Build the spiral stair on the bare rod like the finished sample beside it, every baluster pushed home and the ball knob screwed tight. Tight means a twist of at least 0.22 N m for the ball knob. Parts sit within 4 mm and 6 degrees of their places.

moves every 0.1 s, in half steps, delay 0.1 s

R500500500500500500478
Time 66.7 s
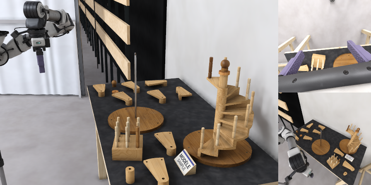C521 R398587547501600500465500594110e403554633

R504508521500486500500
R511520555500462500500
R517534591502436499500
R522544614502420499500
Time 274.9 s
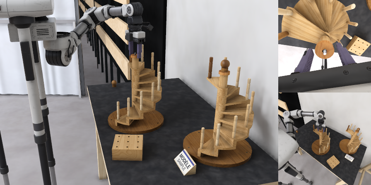C521 R494595622501600500559500419071e434553688

hold
R496480505
R490446514
R469436536
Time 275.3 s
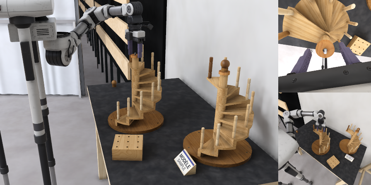C521 R493591623501600500559500419071e433551688

R439458567e424510534
R416488596e397536551
R412504608e384550552
R419518611e370538537
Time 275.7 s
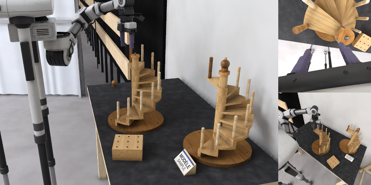C521 R479585640501600500559500419071e414556696

R431534615e365530522
R443548619e365518507
R457558619e380514498
R468566617e400514492
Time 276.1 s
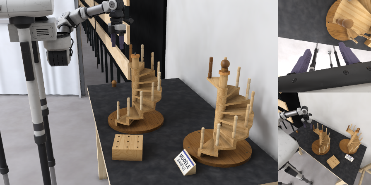C521 R467594663501600500559500419071e388561699

R476574615e425534498
R481578616e443542500
R484580617e452526495
R486580616e462524496
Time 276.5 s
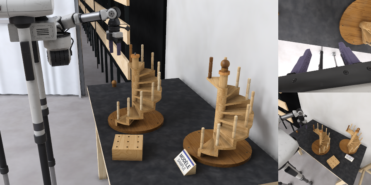C521 R463609686500600500559500419071e375567698

R486578613
R486580613
R487582615
R487582615
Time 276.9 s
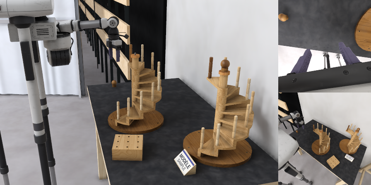C521 R460625709500600500559500419071e371575699

R489580613
R489580613
R489580613
R489582613
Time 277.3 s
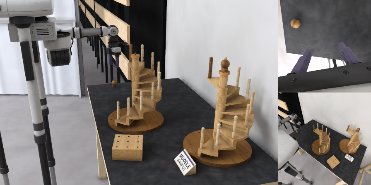C521 R457641732500600500559500420071e373584700

R489580613
R490582611
R490584608
R494584587
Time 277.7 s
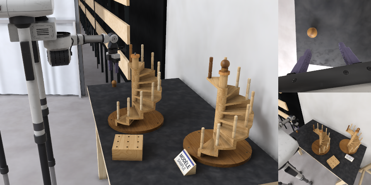C521 R454657754500600500559499420071e380593703

R498578553
R502558522
R503530505
hold
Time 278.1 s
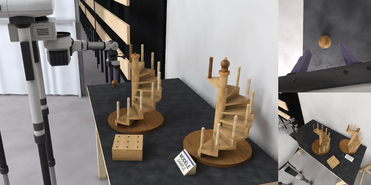C521 R454669761500600500559500420071e385599703

hold
hold
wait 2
R501530502
R501560502
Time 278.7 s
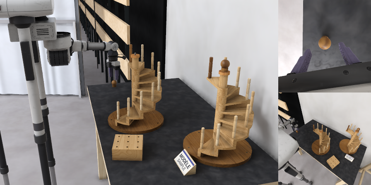C521 R454669761501600500560500420071e385600703

R502572499
R502556499
R500532500
hold
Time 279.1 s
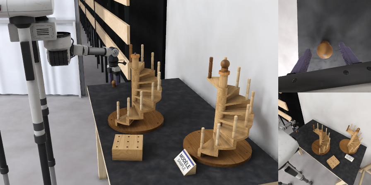C521 R454681761501600500560500420071e387606703

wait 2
R500498500500500500460
R500500500500500500460
R500500500500500500460
R500500500500500500460
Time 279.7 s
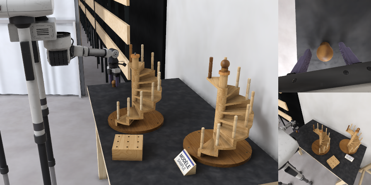C521 R454682761501600500560500420058e387606703

R500500500500500500460
R500500500500500500463
hold
hold
R500480496
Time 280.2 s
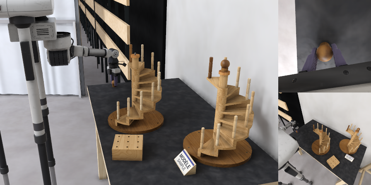C521 R454682761501600500560500420036e387606703

R502444489500496500500
R505412466500490500500e467462500
R508404431500480500500
R511410401500474500500
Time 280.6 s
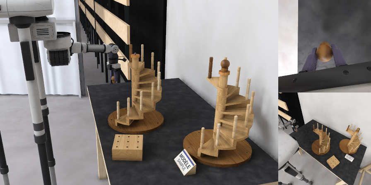C521 R455668754501600501565500424036e381599702

R512414388498470501500
R513416385498468501500
R515416386498468501500
R515416386497468499500
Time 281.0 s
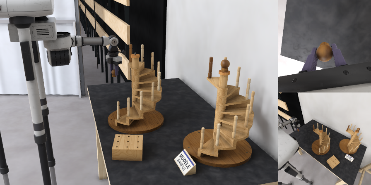C521 R457651732500600502579501439036e373590701

R514416387497468499500
R513416385497468499500
R514416384498468501500
R514416384498468501500e510452496
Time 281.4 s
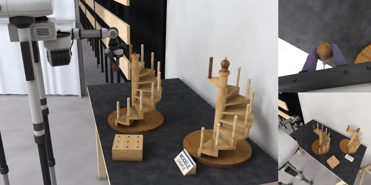C521 R460634709500600502591500458036e370580699

R515414386498470501500e515452498
R514414387497470499500
R514414387497468499500
R515416386498468501500
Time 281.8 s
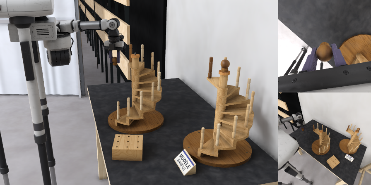C521 R463618687500600502598500478036e374569698

R517416385498468501500
R522418385497468499500
R528420383497468499500e567448493
R537424382497468499500e593476505
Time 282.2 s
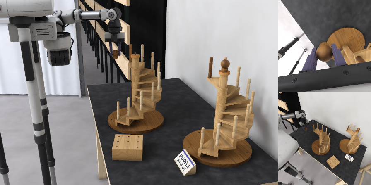C521 R467602664500600502600500500036e383555696

R546428386498466501500e610476501
R557434388498466501500e624470490
R570442390498468501500e624452471
R578450391499468498500e628458464
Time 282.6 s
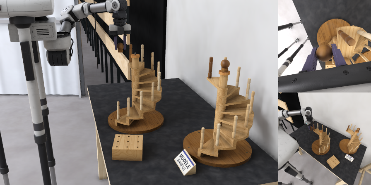C521 R477588642500600501597500522036e406549694

R585456399499468498500e624460452
R577474413499474498500e609476455
R559496436499480498500e584498468
R535510461499488498500e555514486
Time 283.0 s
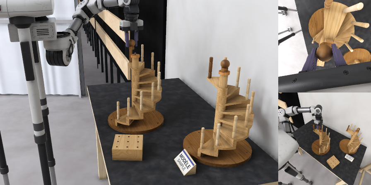C521 R492583624500600501592500540036e428543685

Re527514497
R503504498
hold
R500500500
